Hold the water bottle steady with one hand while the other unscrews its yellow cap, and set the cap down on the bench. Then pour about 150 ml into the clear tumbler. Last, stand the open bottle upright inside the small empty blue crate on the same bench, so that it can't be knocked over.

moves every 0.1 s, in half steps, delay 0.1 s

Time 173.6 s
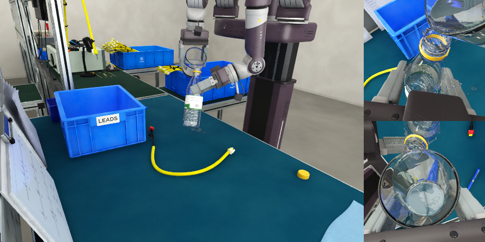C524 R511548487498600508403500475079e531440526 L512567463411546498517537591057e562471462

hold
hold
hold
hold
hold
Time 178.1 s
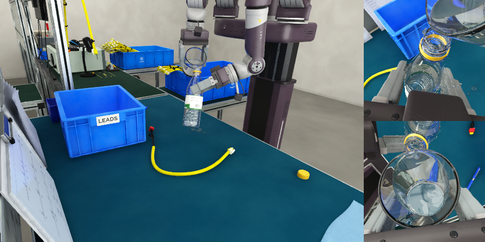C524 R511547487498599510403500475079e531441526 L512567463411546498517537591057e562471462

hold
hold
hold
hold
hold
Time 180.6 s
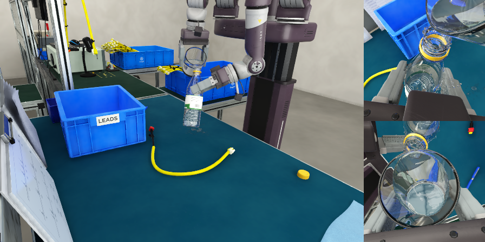C524 R511547487497599510403500475079e531440526 L512567463411546498517537591057e562471462

R502496502502500500500
hold
hold
hold
hold
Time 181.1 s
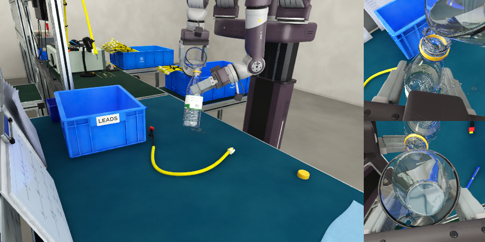C524 R511547487497599511403500475079e531441525 L512567463411546498517537591057e562471462

hold
R500494504
hold
hold
hold
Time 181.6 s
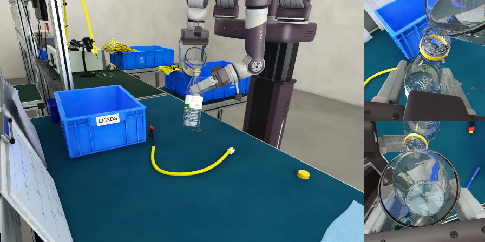C524 R511547487497599511403500475079e531441526 L512567463411546498517537591057e562471462

hold
hold
hold
hold
hold
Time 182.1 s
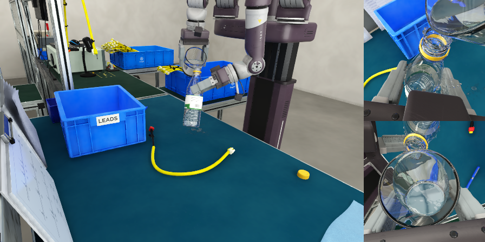C524 R511547487497599511403500475079e531441526 L512567463411546498517537591057e562471462

hold
hold
hold
hold
hold
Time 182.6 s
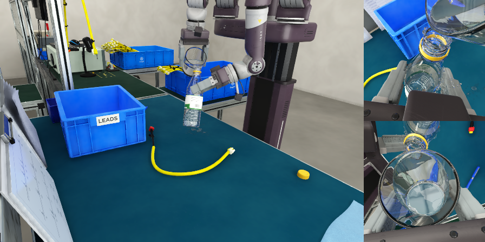C524 R511547487497599511403500475079e531441526 L512567463411546498517537591057e562471462

hold
hold
hold
hold
hold
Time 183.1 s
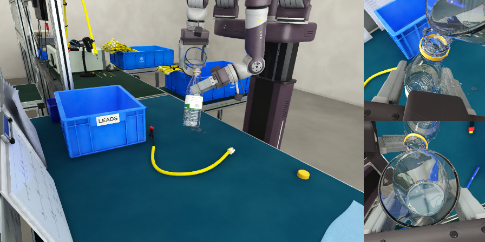C524 R511547487497599511403500475079e531441526 L512567463411546498517537591057e562471462

hold
hold
R502496504502500500500
hold
hold
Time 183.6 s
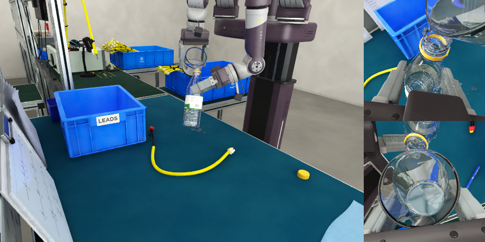C524 R511547487497599512403500475079e531441525 L512567463411546498517537591057e562471462

hold
R500494504
hold
hold
hold
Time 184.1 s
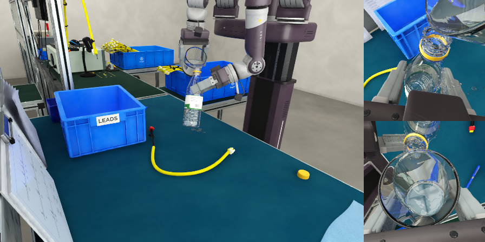C524 R511547487497599512403500475079e531441525 L512567463411546498517537591057e562471462

hold
hold
hold
hold
hold
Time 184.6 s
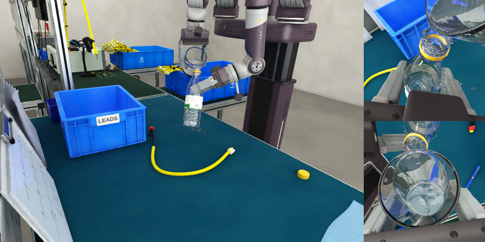C524 R511547487497599512403500475079e531441525 L512567463411546498517537591057e562471462

hold
hold
hold
hold
hold
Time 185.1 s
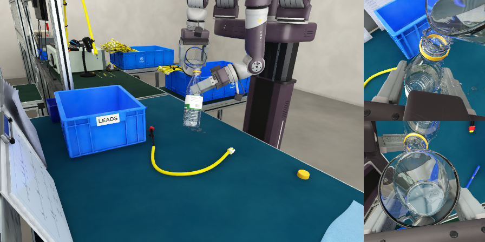C524 R511547487497599512403500475079e531441525 L512567463411546498517537591057e562471462

hold
hold
hold
hold
hold
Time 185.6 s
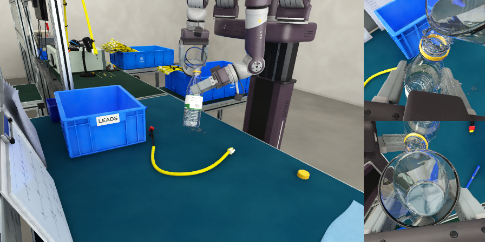C524 R511547487497599512403500475079e531441525 L512567463411546498517537591057e562471462

R500496504500500502500
hold
R502496502500500500500
hold
hold
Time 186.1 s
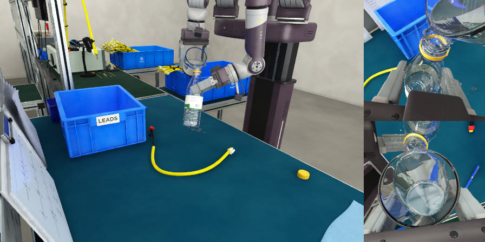C524 R511547487497599513403500476079e531441525 L512567463411546498517537591057e562471462

R500494504
hold
hold
hold
R502496504498500500500
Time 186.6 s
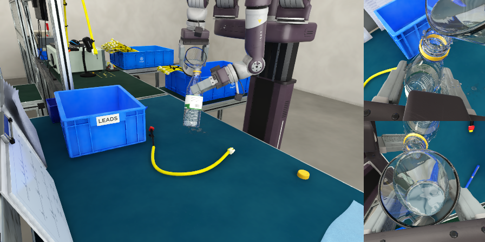C524 R511547487497599513403500476079e531441525 L512567463411546498517537591057e562471462

R500496504496500498500
R500496504494500498500
R500498502490500498500
R502500502488500496500
R502502504488500496500
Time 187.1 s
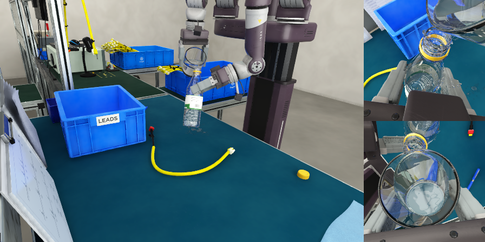C524 R511548487498600507403500475078e531440526 L512567463411546498517537591057e562471462

R500502506488500496500
R500504506488500496500
R502502508488500496500
R506498510488500498500
R508498510486500496500
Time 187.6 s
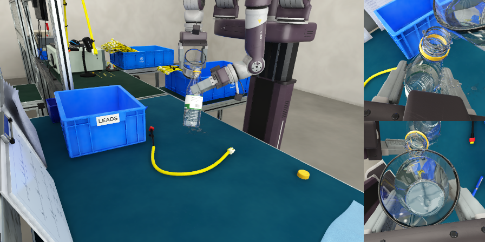C524 R512549488502600495403500475078e529438529 L512567463411546498517537591057e562471462

R512502512482500494500
R514506514478500493500
R516508516476500493500
R512510516476502495500
R510512516478502497500
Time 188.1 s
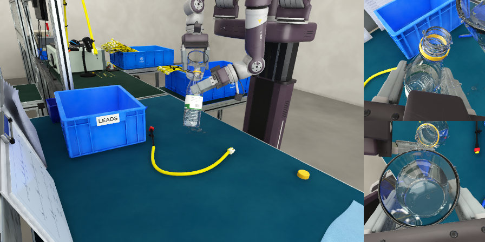C524 R515552490506597476403500476079e527435532 L512567463411546498517537591057e562471462

R512516518478500495500
R517520520476500493500
R519526520474500495500
R519532520472500495500
R519540520472502493500
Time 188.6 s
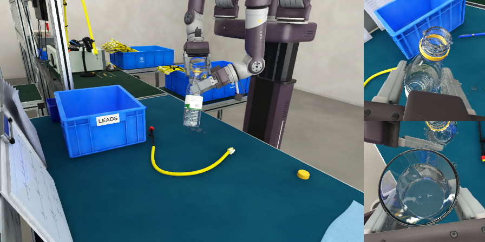C524 R519560495511589455403500477078e526442541 L512567463411546498517537591057e562471462

R519548522474502493500
R519556522476500495500
R519564522476500497500
R517570524482502496500
R515572524490500498500
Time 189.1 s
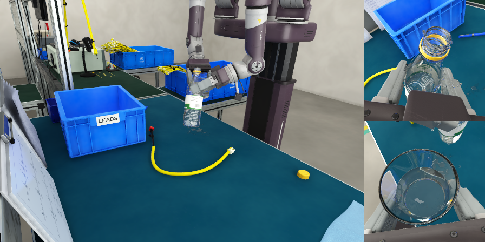C524 R524576500514575436403499477078e523462546 L512567463411546498517537591057e562471462

R511568520
R508560514
R506550510
R504540508
R504530506
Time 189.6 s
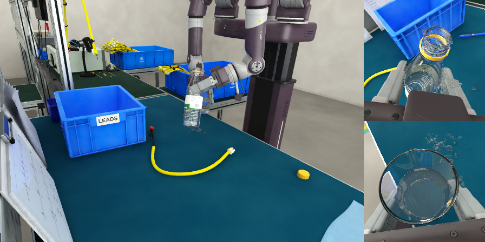C524 R526594503515574434403499477078e521482546 L512567463411546498517537591057e562471462

R502522504
R502512502
R502504502
hold
hold
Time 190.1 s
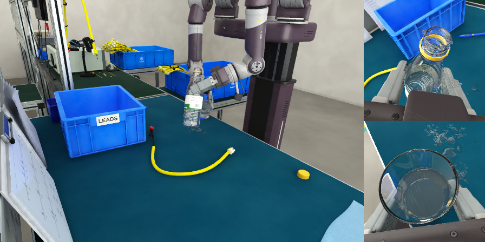C524 R526599503515574434403499477078e521488546 L512567463411546498517537591057e562471462

hold
hold
hold
hold
hold
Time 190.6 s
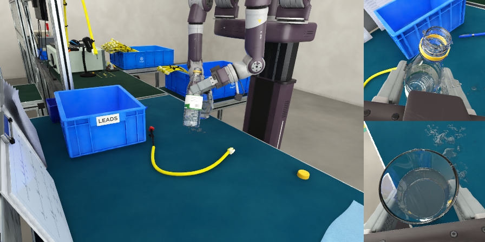C524 R526599503515574434403499477078e521488546 L512567463411546498517537591057e562471462

hold
hold
hold
R500496504496502498500
R500496504492502496500
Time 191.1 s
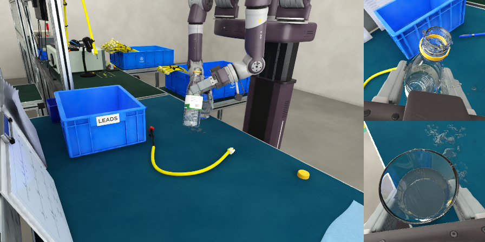C524 R526599503515573434403499478078e521488546 L512567463411546498517537591057e562471462

R500498506492500498500
R500498506492500498500
R500500504494502498500
R500500502
R500500502498500500500
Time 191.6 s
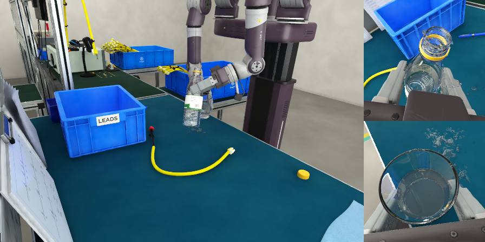C524 R526600504515569429402500479078e520491548 L512567463411546498517537591057e562471462

R500500502
R500502504
R500496502
hold
hold
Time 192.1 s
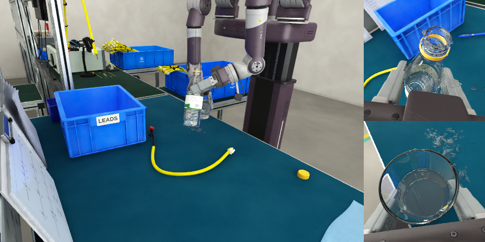C524 R526600504515568429402500479078e519492549 L512567463411546498517537591057e562471462

R502496504
hold
hold
R502500502500500500515
hold
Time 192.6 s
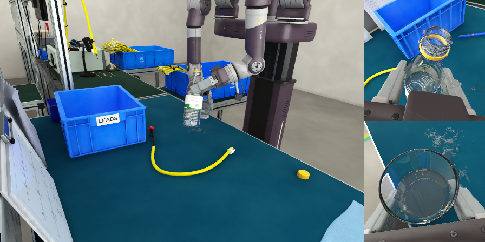C524 R526600504516569429402500479081e520492548 L512567463411546498517537591057e562471462

hold
hold
hold
hold
R498486516 L488486502500498500500
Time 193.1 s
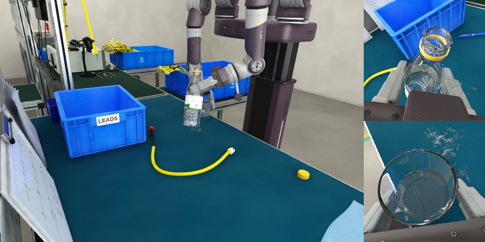C524 R526600504516569429402500479093e520492548 L512567463411546498517537591057e562471462

R493470530 L474474503504496500500
R489456544 L460460503506494502500
R485446554 L448450503508492502500
R482438559 L436442504512490500500
R478434559 L430436502516486502500
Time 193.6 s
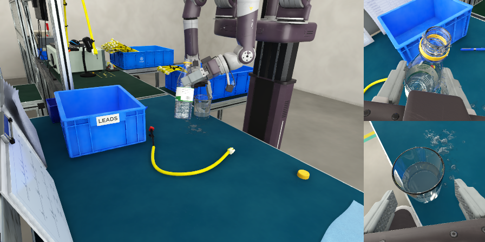C524 R523589514515569429402500479093e515483555 L502558463412547496512531594057e557463467

R471430555 L426436502516484502500
R469428551 L424438500518484502500
R467430547 L422442500518482502500
R469434543 L422446502518482502500
R471442537 L418450502518484502500
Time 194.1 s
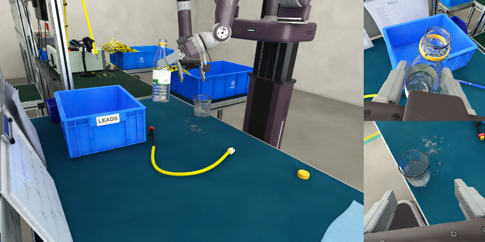C524 R515570529515569429402500479093e508464570 L480543463413548490497514599057e551450479

R477452529 L416456500516486502500
R483462522 L416462500512488502500
R488472516 L414470500510490502500
R494484508 L412478500506494502500
L410484498
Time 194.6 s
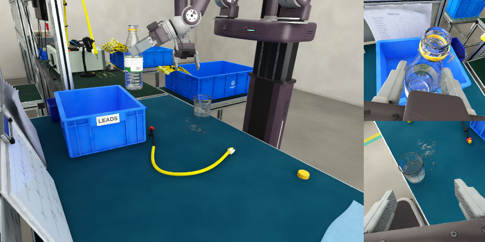C524 R509560535515568429402500479093e507452578 L455534464414550487485500599057e545448486

L410492500
L414502500
L432526500
L452548499
L476556499
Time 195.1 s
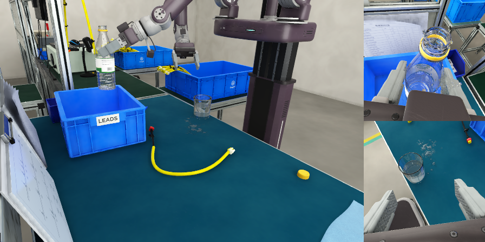C524 R509560535516568429402500479093e507452579 L431537464414550487485500599057e536465489

L496554498
L506544498
L508532498
L506518500
hold
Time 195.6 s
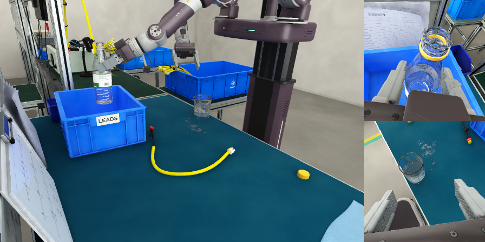C524 R509560535516568429402500479093e507452579 L429550464414549487485500599057e534481489

hold
hold
hold
hold
R504498498 L506496500
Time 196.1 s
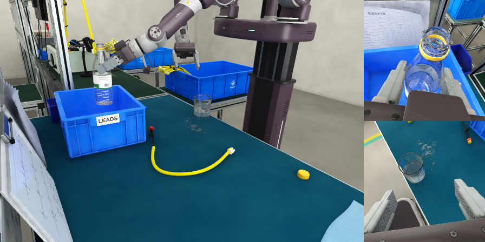C524 R509560535516568429402500479093e507452579 L429550464414549487485500599057e534482489

L508496498
R504498498
hold
R502498500
hold
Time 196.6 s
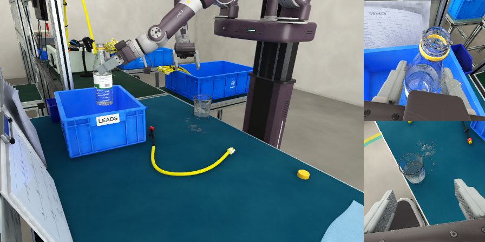C524 R510560535516568429402500479093e507452578 L430550463414549487485500599057e534481489

R502502500 L504500502
R502514500e498514498 L504512502e498516500
R504530500e498530498 L504528502e498532500
R504542500e498544498 L504542500e500548500
R502548500e496548498 L502544500500500500500e500552500
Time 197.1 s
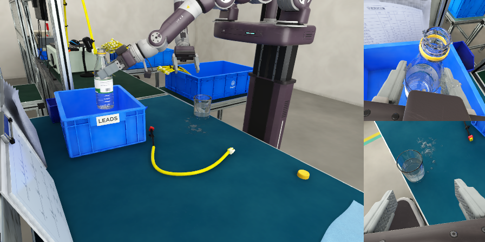C524 R510565535516568429402500479093e506455578 L430555464414549487485500599057e534485489

R502544500e498546498 L504542500e500548500
R502540500e500542498 L504538500e500544500
R504540502e500542498 L504538500e500544500
R504540502e500542498 L504540502e500546500
R502538500e500540498 L504536502e500542500
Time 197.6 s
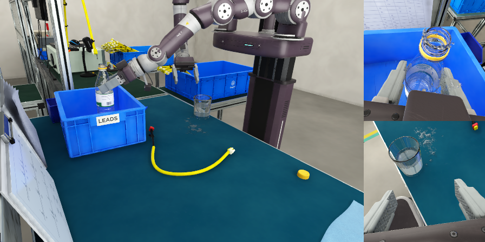C524 R510578535516568429402500479093e506468578 L430568464414550487485500599057e534498489

R502528500e504532500 L504524502e500530500
R502512500e504516500 L504510500e498514500
Re502504500 Le498504500
hold
hold
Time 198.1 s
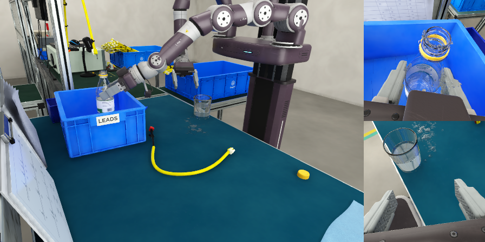C524 R509583535516568429402500479093e507475578 L430573464414550487485500599057e534504489

hold
L504500502
L504502502
L504506500
L504508500
